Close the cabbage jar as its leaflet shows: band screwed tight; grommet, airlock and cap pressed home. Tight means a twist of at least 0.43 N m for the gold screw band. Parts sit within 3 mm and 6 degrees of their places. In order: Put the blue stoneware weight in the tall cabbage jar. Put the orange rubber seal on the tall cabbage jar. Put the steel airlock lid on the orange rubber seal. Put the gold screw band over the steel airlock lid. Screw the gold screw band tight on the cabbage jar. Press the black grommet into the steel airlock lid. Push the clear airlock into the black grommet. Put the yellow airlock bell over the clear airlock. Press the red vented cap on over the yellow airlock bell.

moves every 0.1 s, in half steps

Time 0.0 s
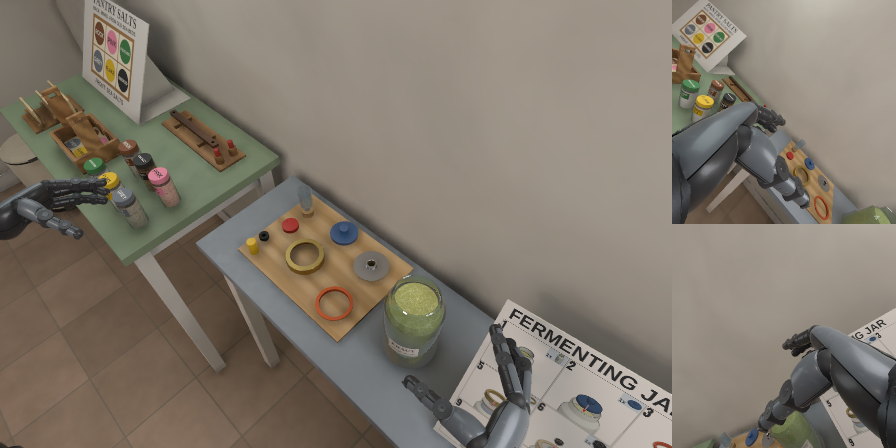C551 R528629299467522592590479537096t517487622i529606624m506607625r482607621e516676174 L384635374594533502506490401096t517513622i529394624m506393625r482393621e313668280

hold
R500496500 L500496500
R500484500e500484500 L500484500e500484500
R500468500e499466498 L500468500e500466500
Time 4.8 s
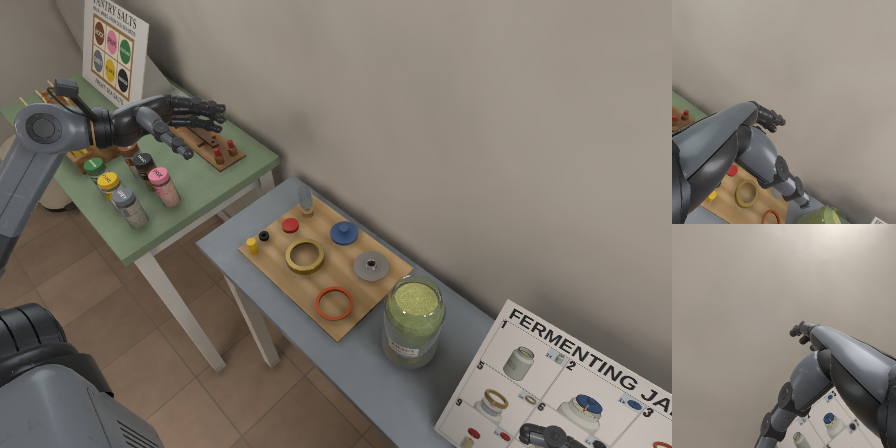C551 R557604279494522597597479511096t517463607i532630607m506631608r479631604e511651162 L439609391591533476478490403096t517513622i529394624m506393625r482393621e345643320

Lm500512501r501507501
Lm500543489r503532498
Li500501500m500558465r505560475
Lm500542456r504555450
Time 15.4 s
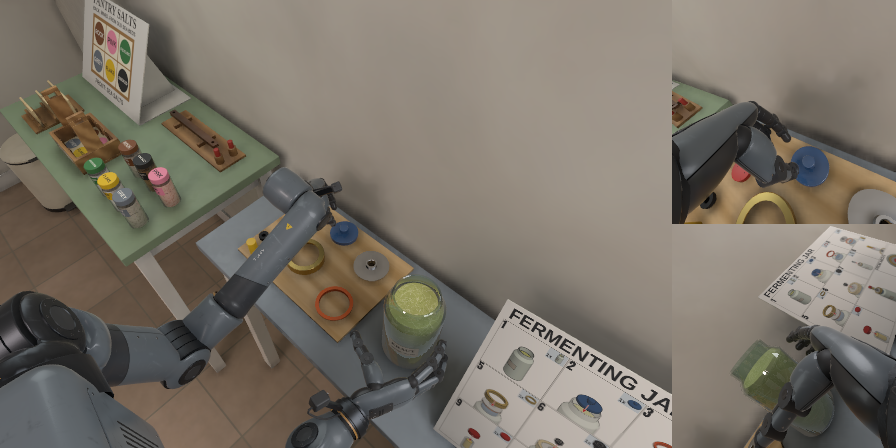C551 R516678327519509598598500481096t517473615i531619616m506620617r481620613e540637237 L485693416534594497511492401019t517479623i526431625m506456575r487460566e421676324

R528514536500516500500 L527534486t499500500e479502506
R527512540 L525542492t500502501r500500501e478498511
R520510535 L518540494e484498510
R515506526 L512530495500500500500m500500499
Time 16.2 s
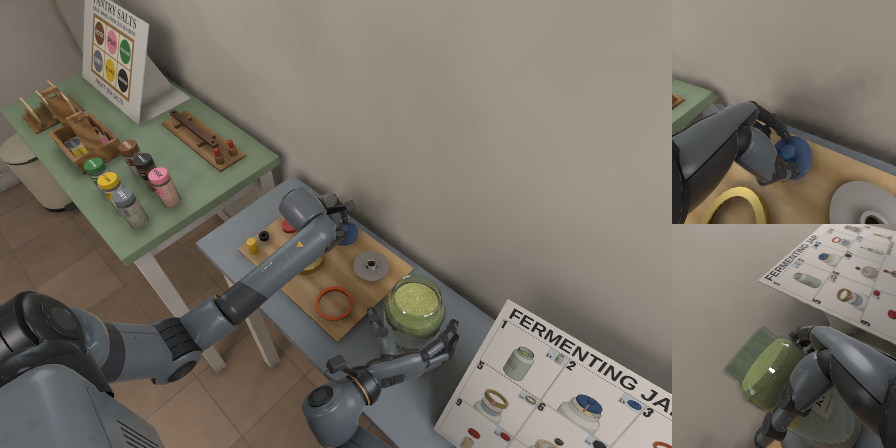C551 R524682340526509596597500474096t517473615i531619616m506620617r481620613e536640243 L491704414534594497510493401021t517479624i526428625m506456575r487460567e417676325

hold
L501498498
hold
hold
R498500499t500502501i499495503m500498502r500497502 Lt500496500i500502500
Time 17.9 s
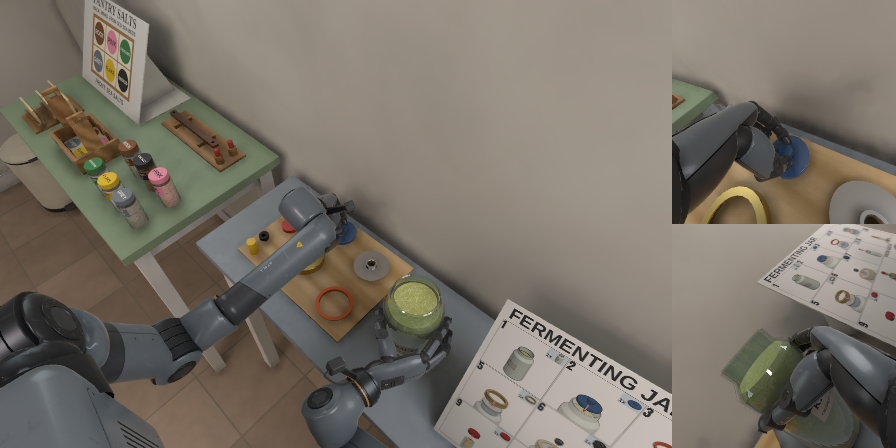C551 R524682339526509596596500474096t517486621i529607623m506605624r482605620e536640243 L491704414534594497510493401003t513467622i525439624m506456570r487460561e417676325

R496500505 Lt508480493i498521491m500500497r500500497
Rt501532503i498476505 Lt508482494i499519492m500500497
Lt507484495i499517493m500500497r500499498
L503498500m500500497
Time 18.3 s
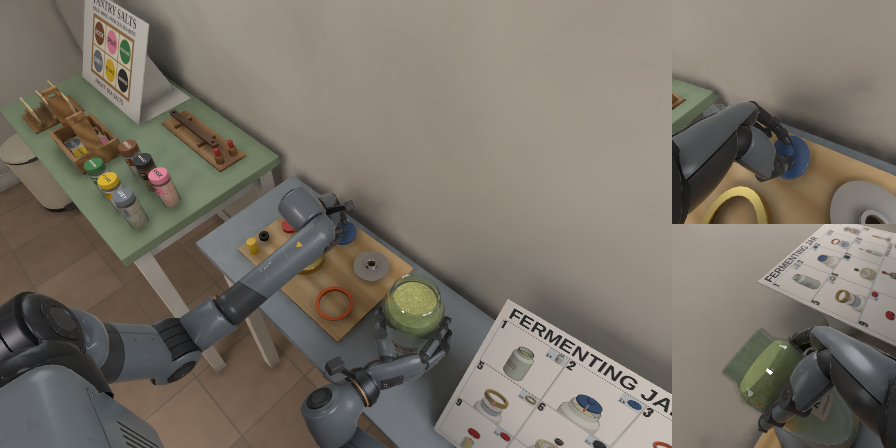C551 R524682339526509596597499474096t517487622i529608623m506606624r482606620e536640243 L491704414534594497510493401004t515468623i525439624m506456566r487459558e417676325

R500500503t500533503i498474506r500491502 L503490500t505483494m500499498r500499499
L500480500t505482494r500499499
L500466497
L504450493
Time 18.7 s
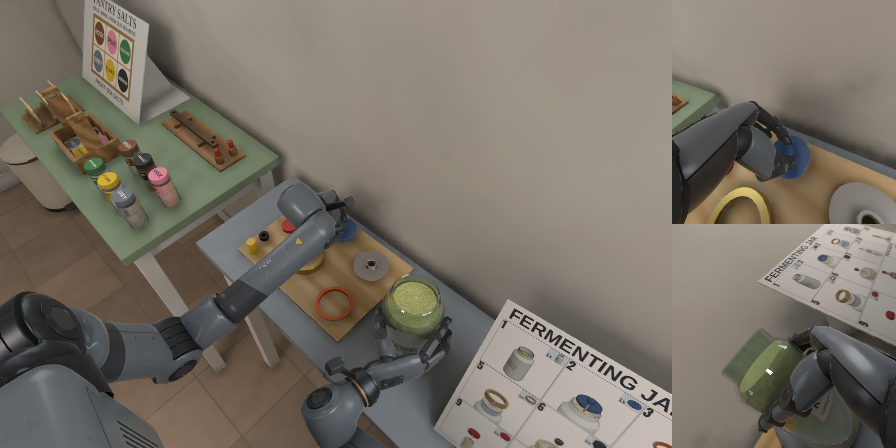C551 R524682339526509596597500474096t517487621i529609622m506606624r482606620e536640243 L491700414535594497511493401004t516468623i525439624m506455564r487458557e418676326

L512430476500506500500
L520416457500510500500
Rt500532503i498474506r500491502 L526406444500512500500
L528404435499514502500e522494508
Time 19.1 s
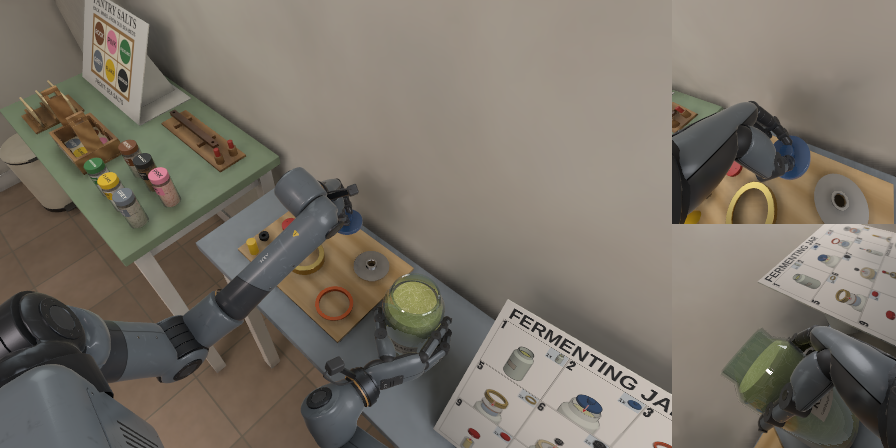C551 R524682339526509596597500474096t517487621i529609622m506606624r482606620e536640243 L495683405535594495505493400004t516468623i525439624m506455564r487458557e421675326

L531406432499514502500e516488518
L533408429499514502500e518484522
L534416422499514502500e523484519
L537424414500514500500e534488510
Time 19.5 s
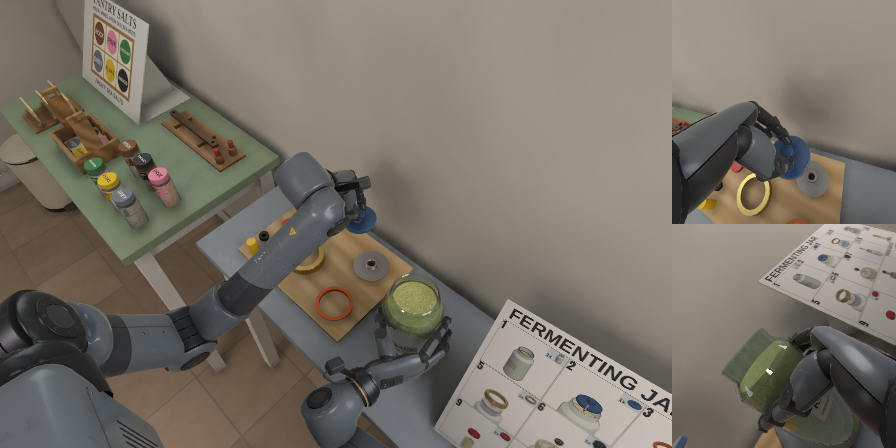C551 R524682339526509596597500474096t517487621i529608622m506606624r482606620e536640243 L502663389533594492494493400004t516468623i525439624m506455564r487458557e425672329

L540432408500516500500e535486508
L543442404497516500500e530482514
L546456398497514500500e532484508
Ri499475506r500491502 L545466395500514500500e529484511
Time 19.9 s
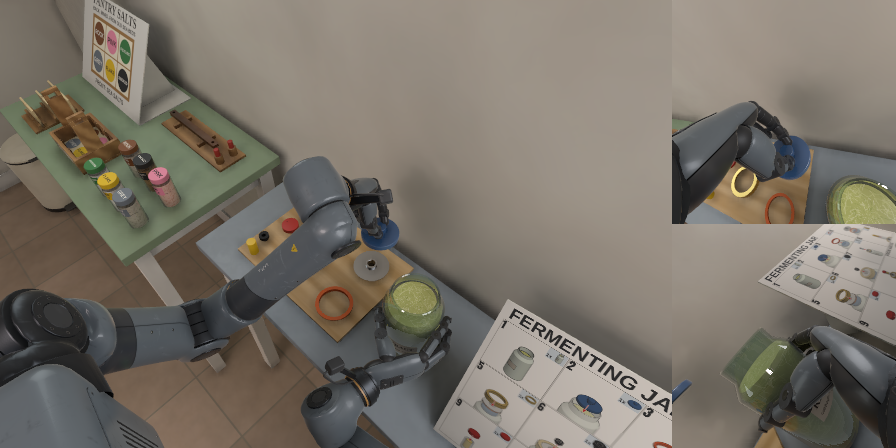C551 R524682339526509596597500474096t517487621i529608623m506606624r482606620e536640243 L511651369532594488484493402004t516468623i525439624m506455564r487458557e432669331

Ri499475506r500491502 L545470395500514500500e532484506
Ri499475506r500491502 L543476401497514500500e524472528
Ri499474506m500484501r500491502 L536498418497512500500e506474536
Ri499475506r500491502 L526518441499508502500e500492516
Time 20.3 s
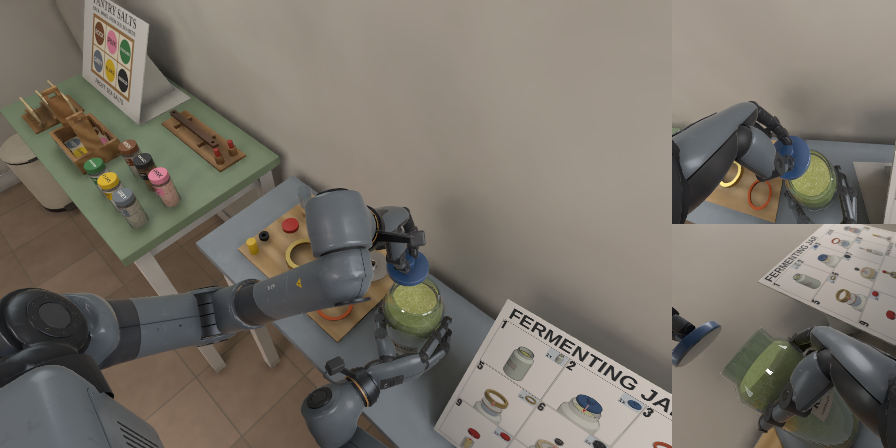C551 R524682339526509596597500474096t517487621i529609622m506606624r482606620e536640243 L521647348531594485475493404004t516468623i525439624m506455564r487458557e436664336

Ri499475506r500491502 L515532466e493508496
Ri499475506r500491502 L506534487
Ri499475506r500491502 L500522497
Ri499475506r500491502 L500506500
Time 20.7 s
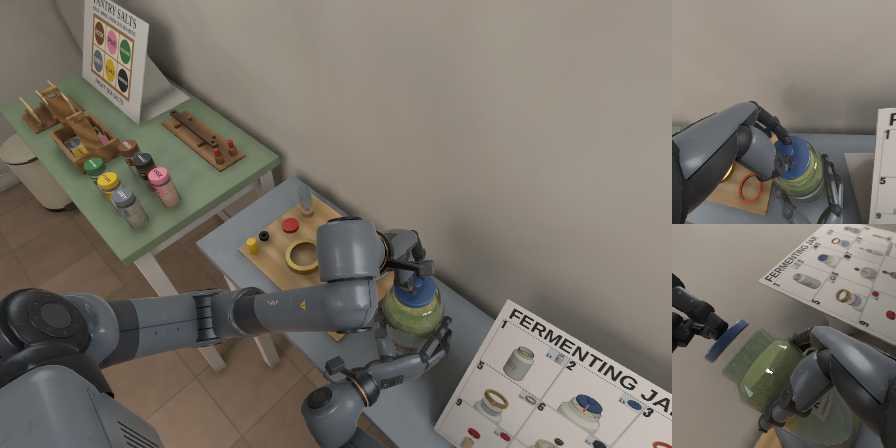C551 R524682339526509596597500474096t517487621i529609622m506606624r482606620e536640243 L523653343530594484473493404004t516468623i525439624m506455564r487458557e434666335

Rt500531503i499475506r500491502
Ri499475506r500491502
Ri499475506r500491502
Ri499475506r500491502
Ri499475506r500491502 L502500501
Ri499475506r500491502 L505502504499500502500t506482494i498518492r500499500
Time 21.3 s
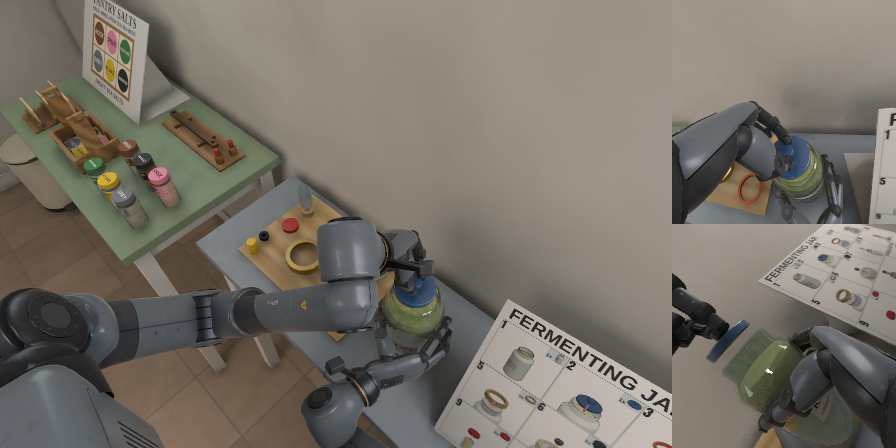C551 R524682339526509596597500474096t517487621i529609622m506606624r482606620e536640243 L523653343530594484473492404004t516468623i525439624m506455564r486458557e434666335

Ri499476506r500491502 L506506502
Ri499476506r500491502 L504508501
Ri499476506r500491502 L500510500
Ri499475506r500491502 L499510502
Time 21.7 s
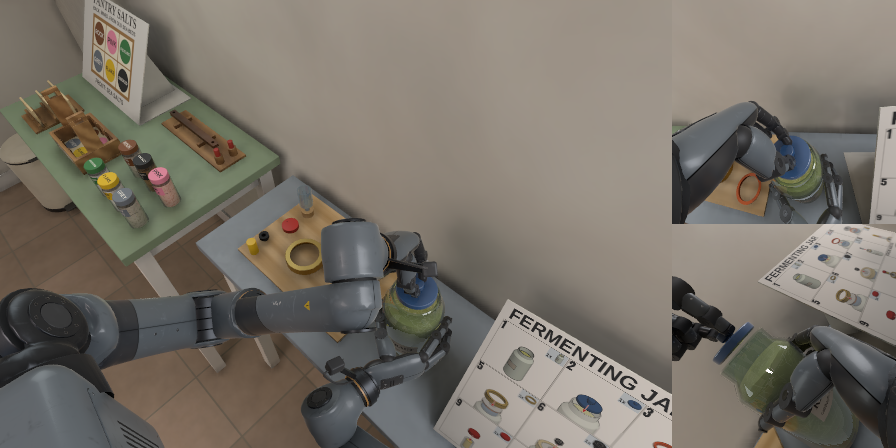C551 R524682339526509596597500474096t517487621i529609622m506606624r482606620e536640243 L524655343530594484473492404005t517468623i525439624m506455564r486457557e434666335

Ri499475506r500491502 L500510500
Ri499476506r500491502 L500512500
Ri499476506r500490502 L500512500
Ri499476506r500491502 L500510500
